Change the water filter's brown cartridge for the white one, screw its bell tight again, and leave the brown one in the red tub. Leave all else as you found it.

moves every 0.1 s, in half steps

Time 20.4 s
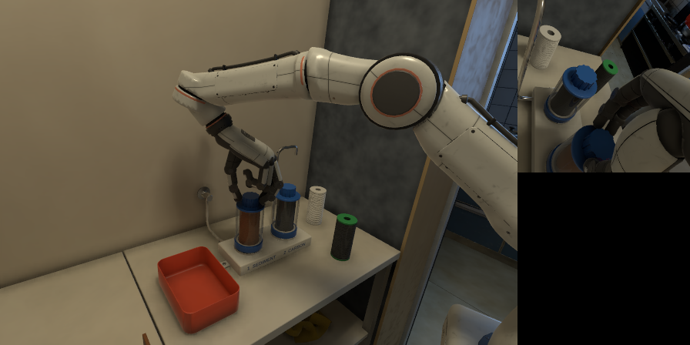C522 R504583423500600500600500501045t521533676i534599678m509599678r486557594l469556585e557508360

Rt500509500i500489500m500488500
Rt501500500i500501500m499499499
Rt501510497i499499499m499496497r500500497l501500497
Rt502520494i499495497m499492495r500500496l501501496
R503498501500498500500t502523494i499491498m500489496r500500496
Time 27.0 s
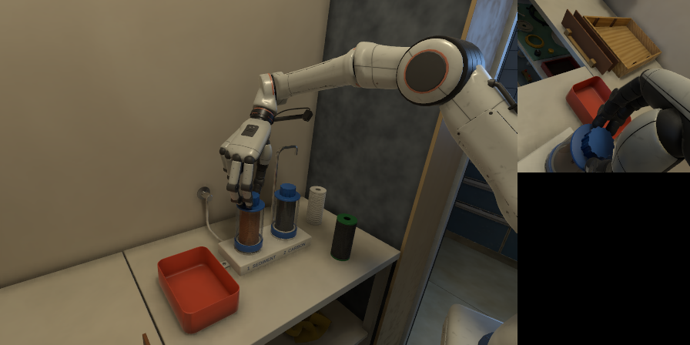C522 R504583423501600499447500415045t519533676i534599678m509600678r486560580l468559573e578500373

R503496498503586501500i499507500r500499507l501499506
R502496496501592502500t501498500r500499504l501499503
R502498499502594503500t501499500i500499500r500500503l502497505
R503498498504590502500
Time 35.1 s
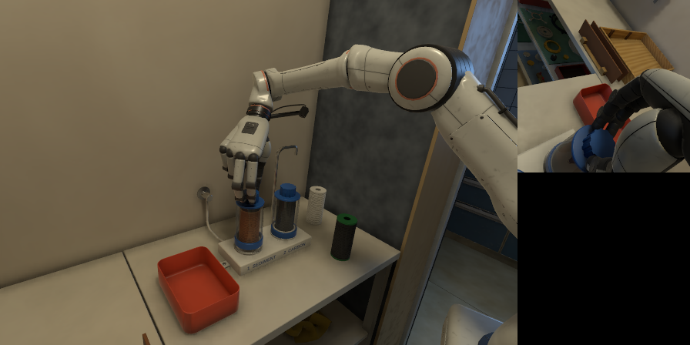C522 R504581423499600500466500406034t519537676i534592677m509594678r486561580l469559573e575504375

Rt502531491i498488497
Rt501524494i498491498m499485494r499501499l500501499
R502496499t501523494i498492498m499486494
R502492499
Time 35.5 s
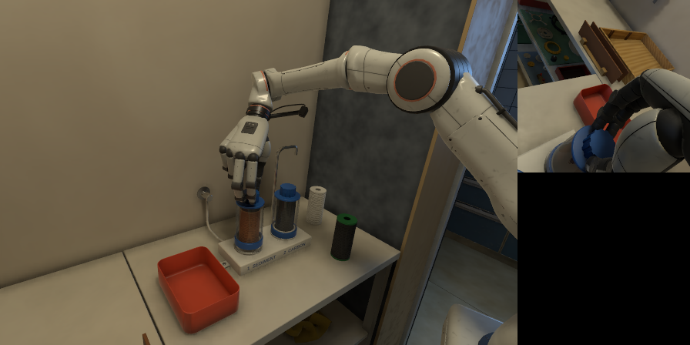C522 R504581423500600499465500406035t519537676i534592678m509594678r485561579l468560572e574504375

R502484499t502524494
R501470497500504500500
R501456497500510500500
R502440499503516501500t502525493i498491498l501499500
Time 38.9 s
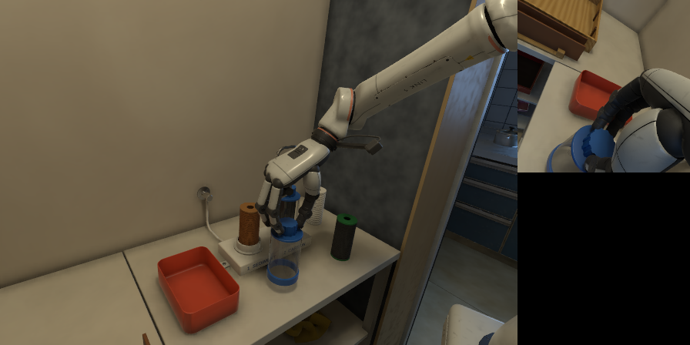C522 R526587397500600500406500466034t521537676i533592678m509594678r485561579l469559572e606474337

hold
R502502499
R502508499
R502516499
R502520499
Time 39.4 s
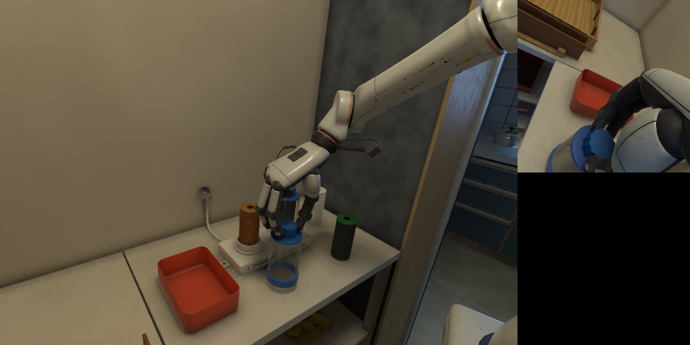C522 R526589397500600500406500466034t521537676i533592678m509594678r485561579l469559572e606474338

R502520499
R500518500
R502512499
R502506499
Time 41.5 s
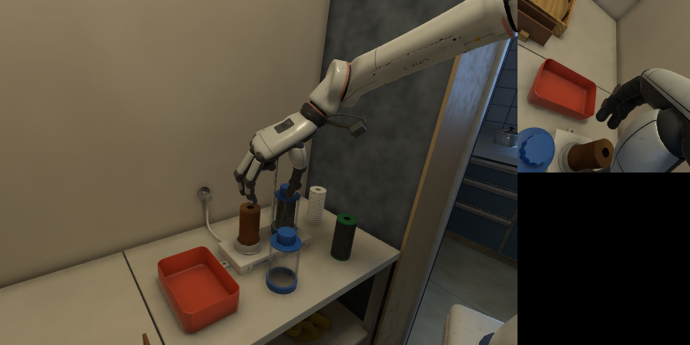C522 R514574411495597522404501473074t521518677i534614678m509614678r486558591l470556582e608473333

R445516561532506511500r500500503
R457538549527506510500
R471552534520504507500r500499502l501500501
R483562519513502506500
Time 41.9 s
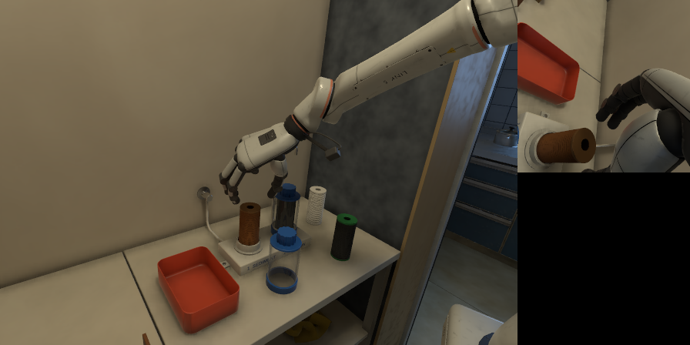C522 R506580421492593537403501477074t521518677i534614678m509614678r486557593l469556584e603475338

R492564507508500505500
R500562500
R502550499
R503536498
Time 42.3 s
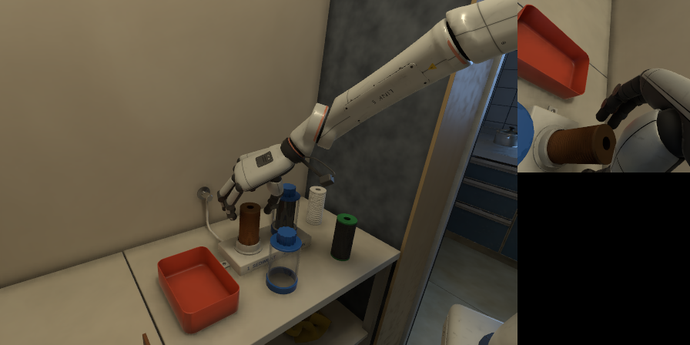C522 R504594422491591540403500477074t521518677i534614678m509614678r486557594l470556584e599477343

R503522498
R502508499
hold
hold
Rt500503500i500497500m500497500
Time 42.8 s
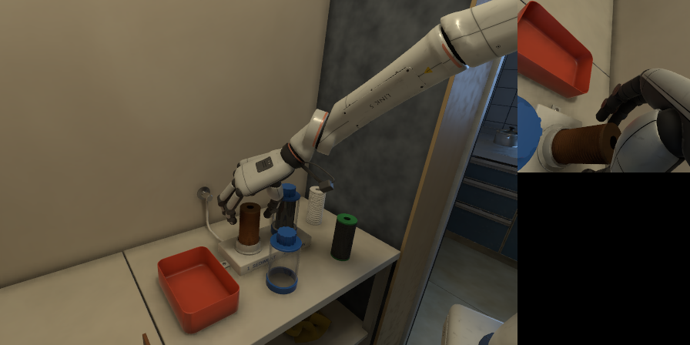C522 R504596422491591540403500477074t521519677i534614678m509614678r486557594l470556584e598477344

Rt500509500i500492500m500492500
Rt500512500i500488500m500488500
Rt500511500i500488500m500488500
Rt500510500i500488500m500488500
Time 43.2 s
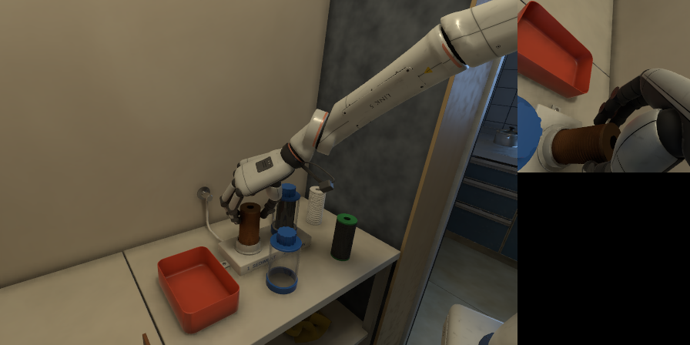C522 R505596422491591540403500477052t521529677i534602678m509603678r486557594l470556584e598477344

Rt500498500i500501500m501500500
Rt501506498i499499499m500499498r500501498l500500499
Rt502515497i499496499m500496498r500500496l500500496
Rt502520496i499491498m500492497r500500496l501500496
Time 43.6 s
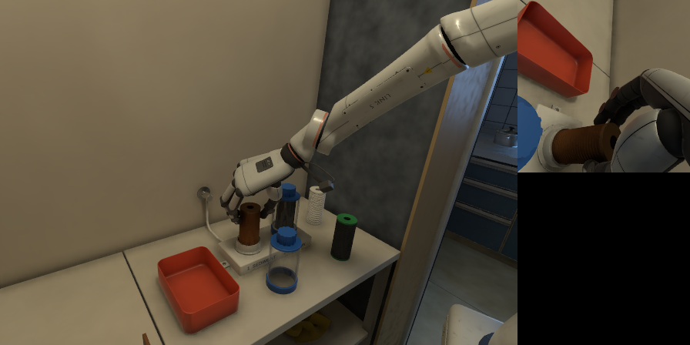C522 R505596422491591540403500477049t522531676i534602678m509601678r486557591l470556582e598477344

R502492499r500500496l501501496
R502482499t501519496i499489498m500489497r500500496l501501496
R502464499r500500496
R501448497m499490498r500501496l500501497
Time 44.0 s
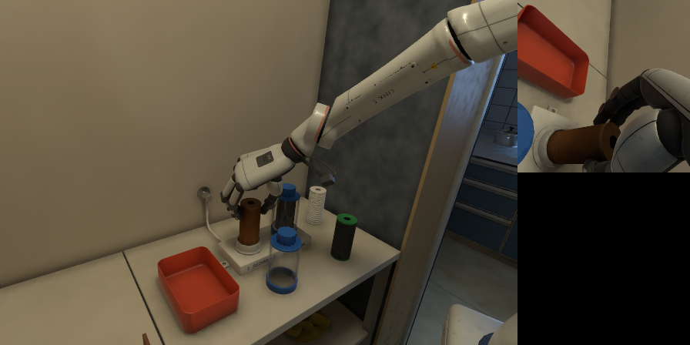C522 R505591422490591540403500477048t522531676i534601678m509601677r486557586l470557578e599476342

R495432491500498500500r500501496l500501497
R488422484500494500500
R477426469500490500500r499501496l500501497
R463436454500486500500
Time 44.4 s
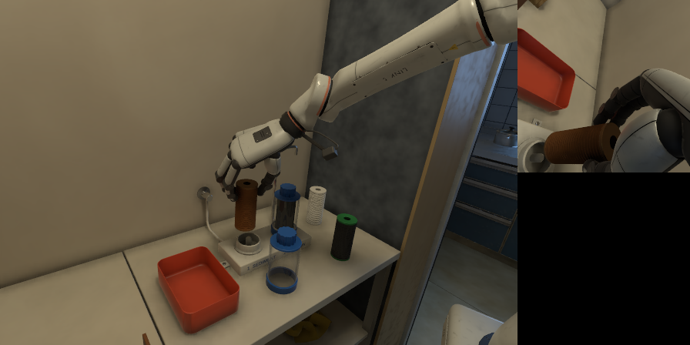C522 R500576417488591540404500472048t522531676i534601678m509600678r486558582l469558574e603474337

R451456438500480500500
R445470431500476500500r500502498l500501499
R440492426500476500500
R440510426498480501500
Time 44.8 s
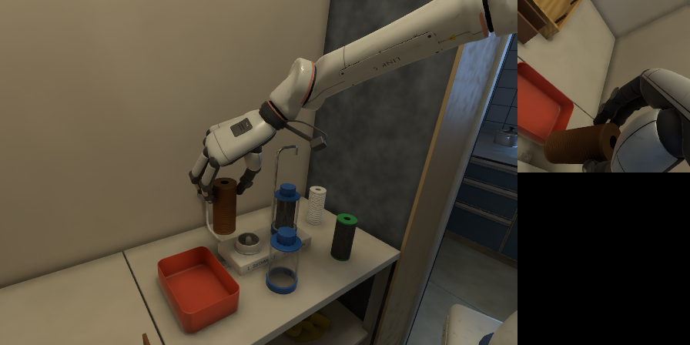C522 R487572402482591538410501456048t522531676i534601678m509600678r486560580l469559572e602474335

R445530431498484501500
R449540435498488501500
R461548451
R471546464499498503500
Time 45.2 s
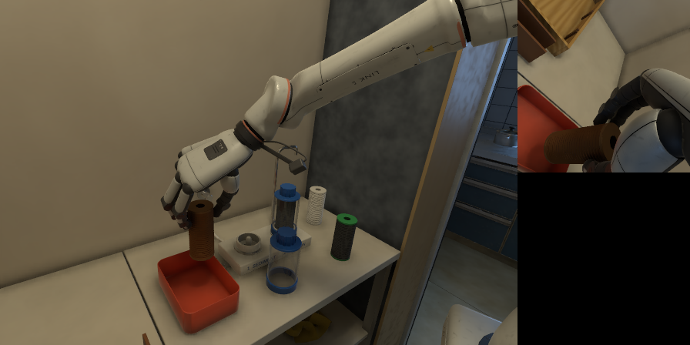C522 R477581389481591536413501450048t522531676i534601678m509600678r486560580l469559572e595476336

R485536479
R497522490
hold
R503500501
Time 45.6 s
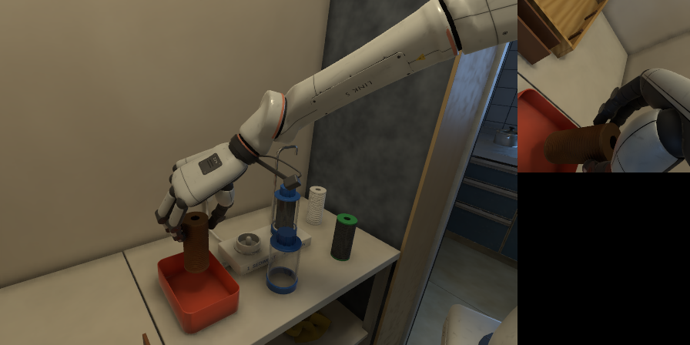C522 R475585387480591536413500450048t522531676i534601678m509600678r486560580l469559572e593477336

hold
hold
R502506499
R502518499
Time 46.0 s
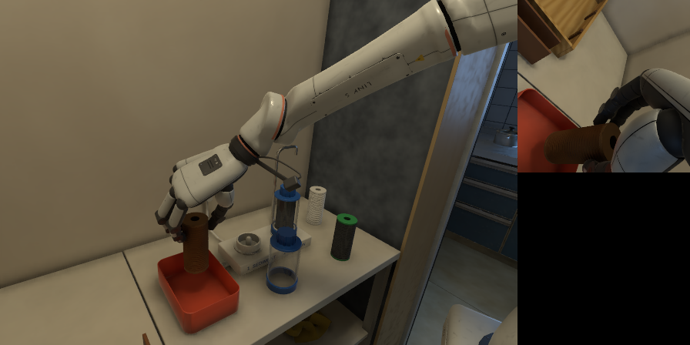C522 R475587387479591536413500450048t522531676i534601678m509600678r486560580l469559572e592477337

R503532501
R503544501
R503552498
R503552498
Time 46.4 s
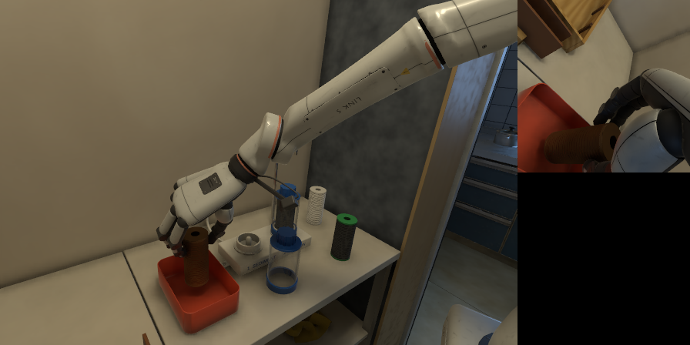C522 R475597387480591536413500450048t522531676i534601678m509600678r486560580l469559572e588479339

R502544499
R503532501
R504520500
R504508500
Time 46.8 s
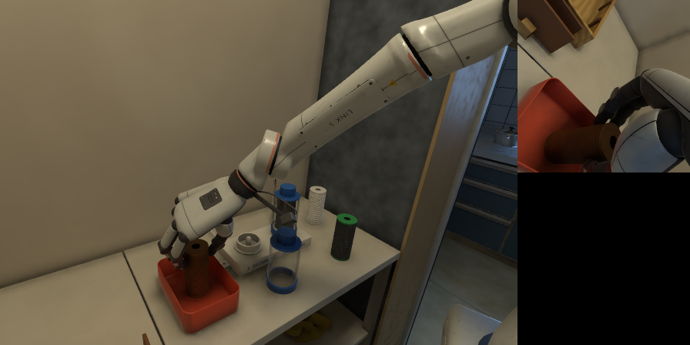C522 R475604387479591536413500450048t522531676i534601678m509600678r486560580l469559572e585481341

R502502499
hold
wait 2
Rt500510498i499495499m500495498
R502500499500502500500t501500500i500499500m500499500
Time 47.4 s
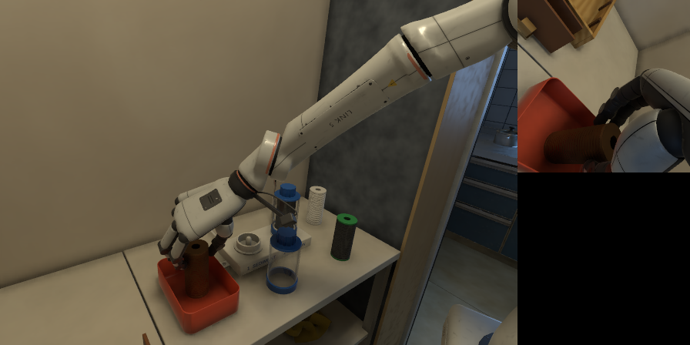C522 R475604387479591536413500450049t521531676i534601678m509600678r486560580l469559572e585481341

Rt500499500i500501500m500501500
R502498499500502500500t500499500i500502500m500502500
R503496501500504500500t500499500i500503500m500503500
R503492501t500498500i500503500m500503500
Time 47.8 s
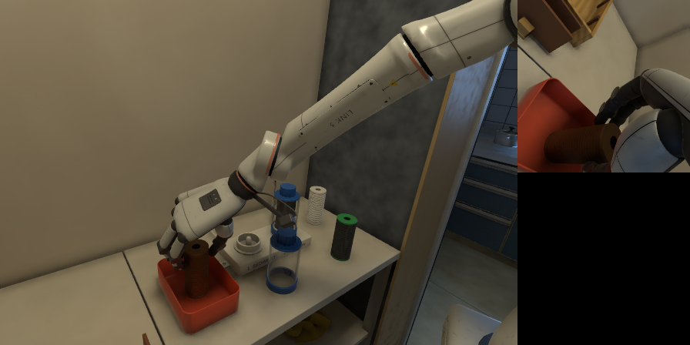C522 R475604387480591536412500452053t521528676i534603678m509603678r486560580l469559572e585480341

R502484499t500492500i500508500m500509500r500500504l501497503
R502472499t500493500i500508500r500498505l500498504
R503456501m500506500r500497511l501497508
R505440504r500498508l500500505
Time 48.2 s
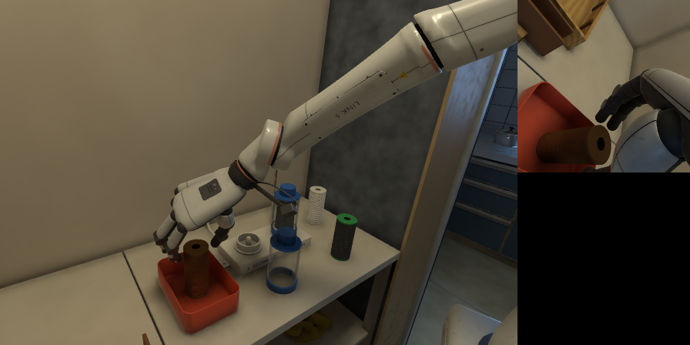C522 R475597387480591536412500452069t521521676i534612678m509612678r486557588l469556579e588479339

R513428511500504500500r500499506l501500503
R523422519502508499500r500500503l500500502
R537426531502510499500r500500503l500500502
R552432544504514500500l500500502
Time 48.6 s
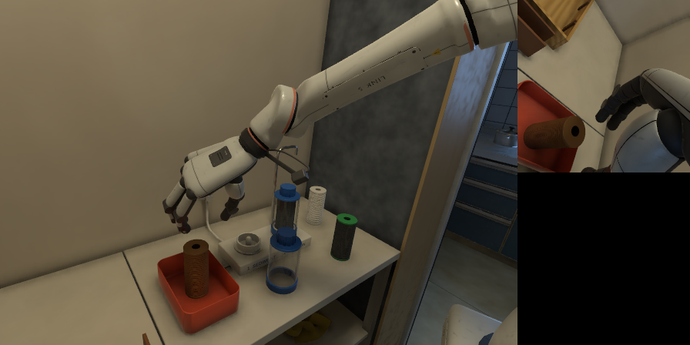C522 R481581392482591539409500458070t521521676i534612678m509612678r486557593l469556582e597475335

R563446555504514500500l501500502
R570458563503512498500
R574472570501508497500
R575480572l500499501
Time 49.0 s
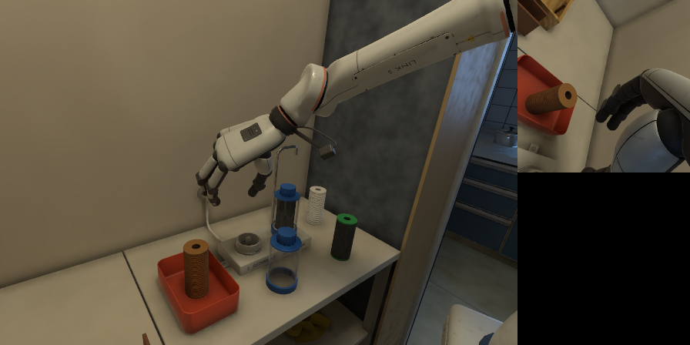C522 R496572406485590541407501464070t521521676i534612678m509612678r486557594l470556583e605473332

R577486575
R579490578
R579492578
R579492578
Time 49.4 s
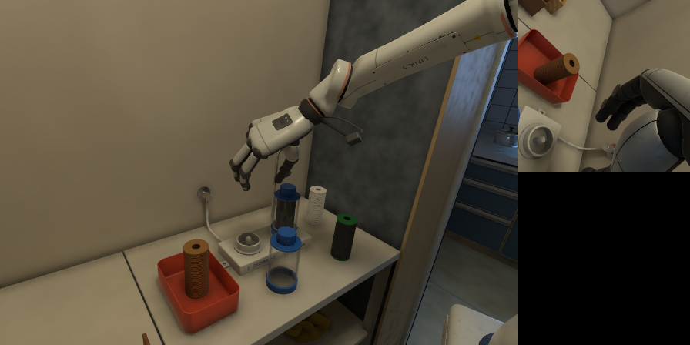C522 R513570423485590541407501464070t521521676i534612678m509612678r486557594l469555584e608473333

R579490578502500499500
R579490578
R579492578
R577494575
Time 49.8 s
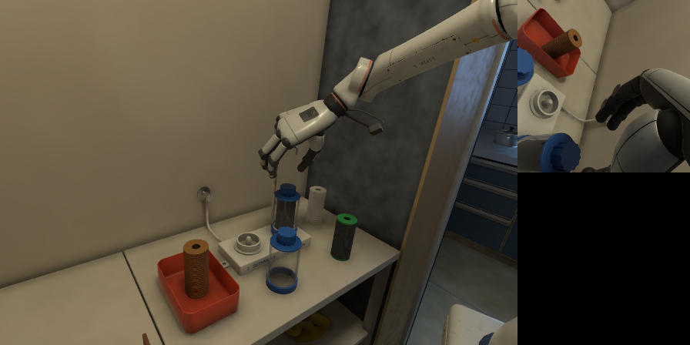C522 R530568440485590542407501464070t521521676i534612678m509612678r486557594l469555584e609474339

R576502576502504499500
R573512575502510499500
R568526576503516498500
R563536574506520499500
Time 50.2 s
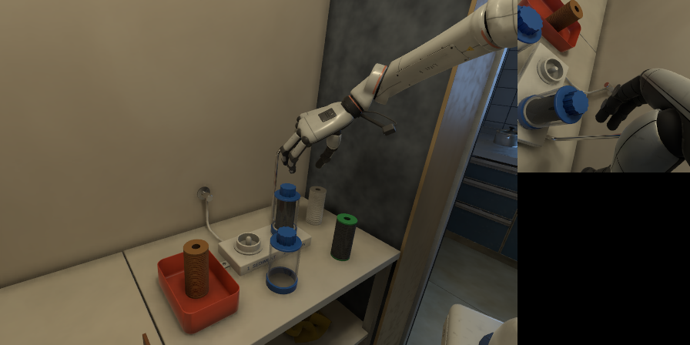C522 R546572456488589544404501471070t521521676i534612678m509612678r486557594l469555584e610476347

R558546570508524498500
R556550567508526498500
R547546556509522499500
R537540543509516499500
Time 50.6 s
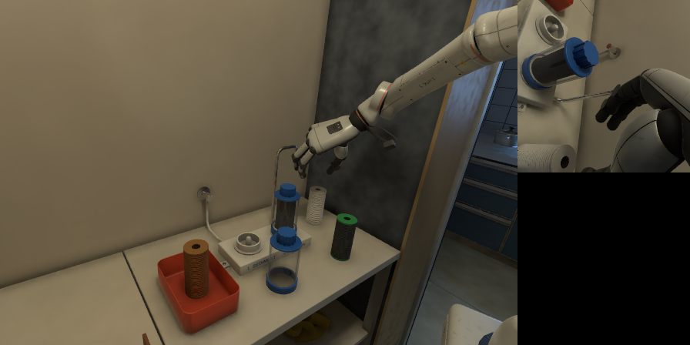C522 R557582470496587549401502488070t521521676i534612678m509612678r486557594l469555584e610479355

R524530525506510499500
R513520513503506498500
hold
hold
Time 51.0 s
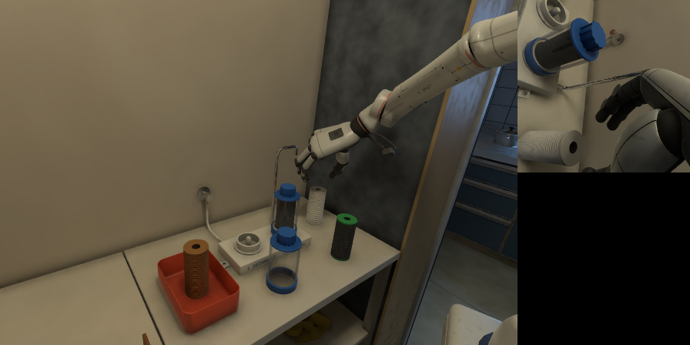C522 R560585473499587550400504491070t521521676i534612678m509612678r486557594l469555584e610480357

hold
hold
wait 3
R499500498
hold
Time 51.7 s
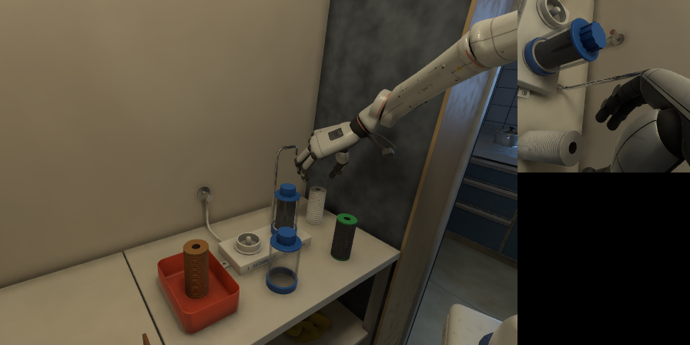C522 R560586473499586550400504491070t521521676i534612678m509612678r486557594l469555584e610480357

hold
hold
R503504498503500501500t500501500i500499500m500499500
R506514499
R508528502503500501500
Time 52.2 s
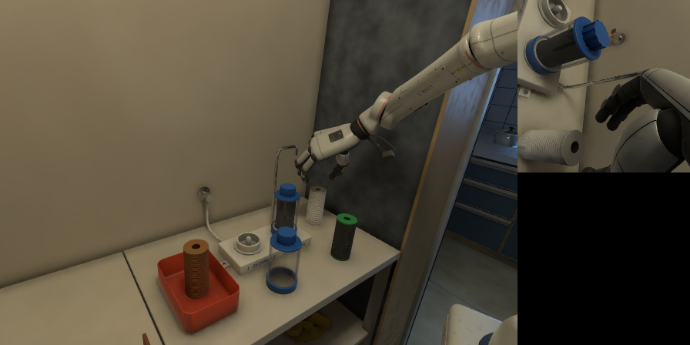C522 R560587473499586551400504492069t521521676i534611678m509611678r486557594l469555584e610480358

R509538504504500500500
R508550502
R506556499503500501500
R504550500
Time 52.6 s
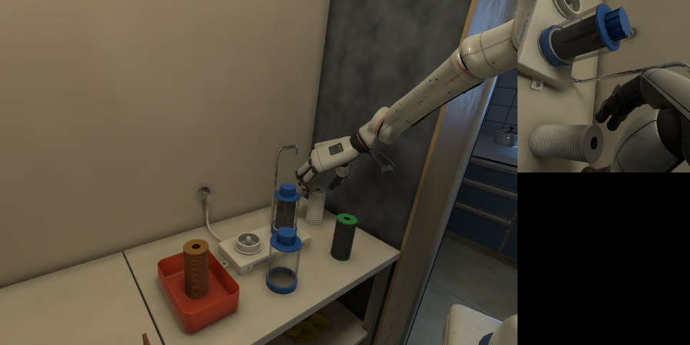C522 R562598474499585553400504492069t521521676i534611678m509611678r486557594l469555584e610482362

R502540499
R501528497
R501518497
R501506497
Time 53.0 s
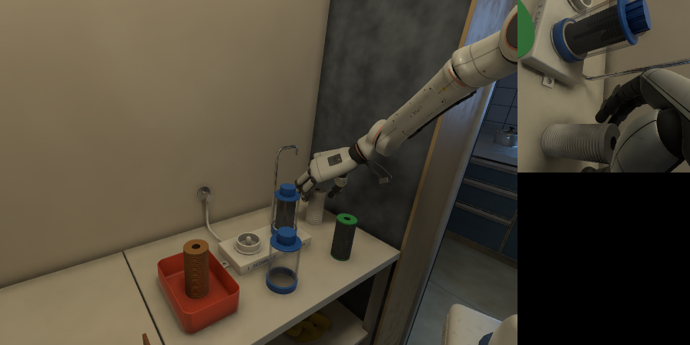C522 R562605474499585553400504492069t521521676i534611678m509611678r486557594l469555584e609484366

hold
hold
hold
Rt500505500i500494500m500494500
Rt500511500i500489500m500489500
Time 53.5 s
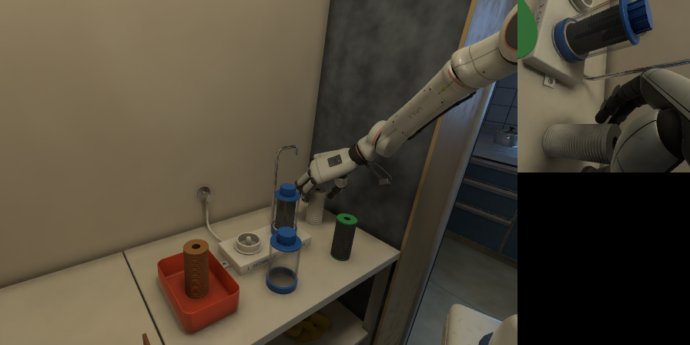C522 R562605474499585553400504492063t521524676i534608678m509608678r486557594l469555584e609484366

Rt500512500i500488500m500488500
Rt500510500i500488500m500488500
Rt500499500i500499500m500500499
Rt501507498i499498499m500498498r500500498l501500499
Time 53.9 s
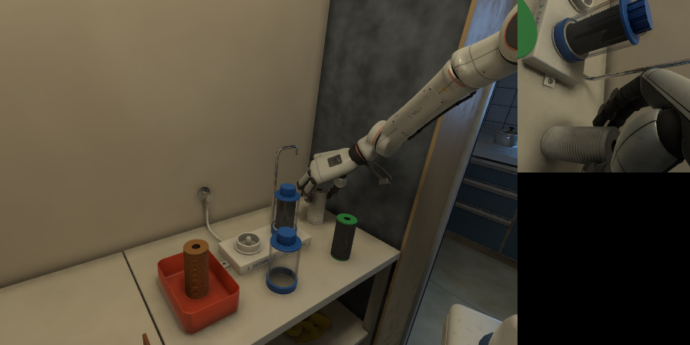C522 R562605474499585553400504492051t521528677i534600679m509600678r486557594l469555584e609484366

Rt502516496i499496498m500496497r500500496l501501496
Rt502520496i499492498m500492498r500500496
R499492498i499491498r500500496l501501496
R499482498t501518497i499489498m500490498r500500496l501501497
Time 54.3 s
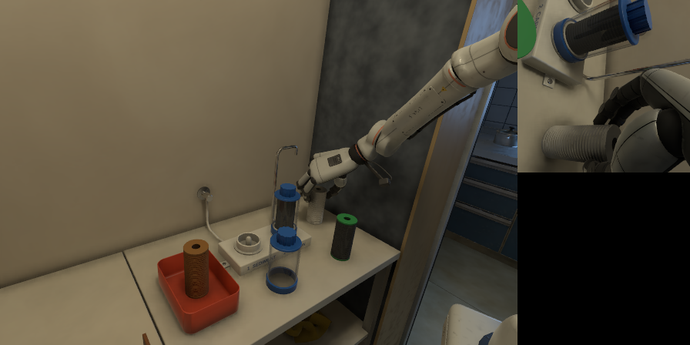C522 R562604474499585553400504492048t522531676i534601678m509601678r486557589l470557579e609484366

R498466497r500500496l501501497
R497450495m500490497r500501496l500501497
R491432489t501519496r499501496l500501497
R484420481500498500500
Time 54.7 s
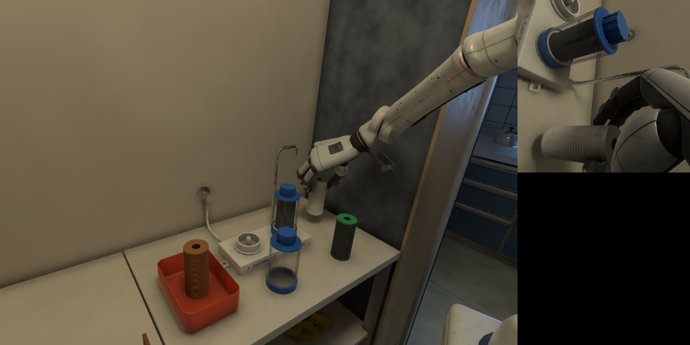C522 R560593473498584554400504491048t521530676i534600678m509600678r486558584l470558575e610481360

R474412471500496500500r499501496l500501497
R465410465
R460412461498496501500
R459412459498496501500t502520496r500502499l500501499
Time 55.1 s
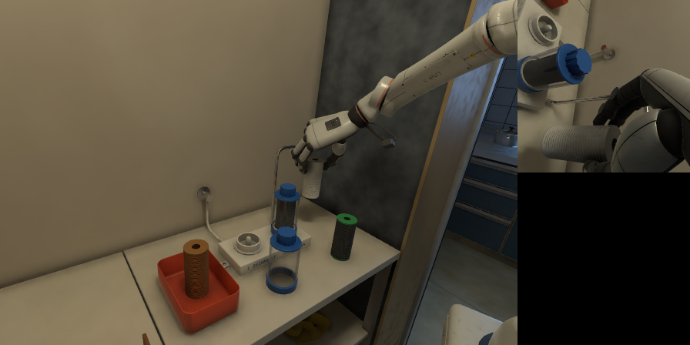C522 R553573465496584553401503488048t521530676i534600678m509600678r486558581l469559573e611476348

R459412459499496498500
R457412458499496498500
R456418457498494501500r500502499
R452428454498494501500
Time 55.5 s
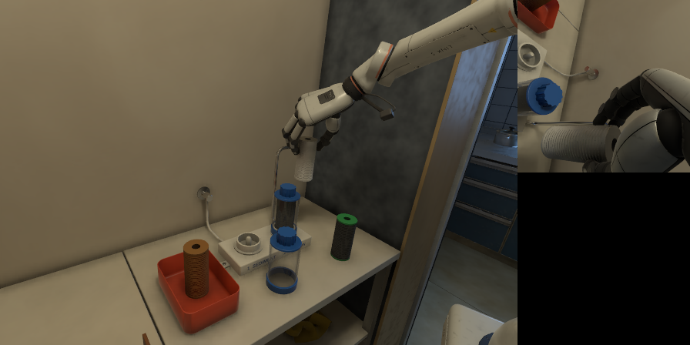C522 R543555456495585553401504485048t521530676i534600678m509600678r486561580l469560572e612474337

R444440449498494501500
R436456443498494501500
R432474440498492501500
R427488436498492501500
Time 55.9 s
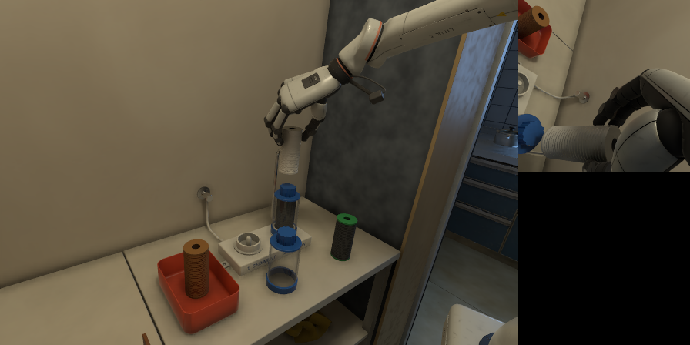C522 R528547444493585552402504480048t521530676i534600678m509600678r486561579l469560572e612473331

R428506438500492500500
R435522441500492500500
R444544445498492501500
R455562452499492503500
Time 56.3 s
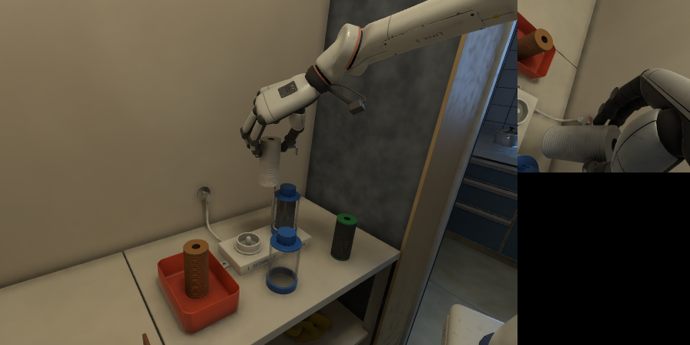C522 R515552433491585551403505476048t521530676i534600678m509600678r486561579l469560572e611473330

R464578459499492503500
R469588463498492501500
R473588467498494501500
R479582473499494503500
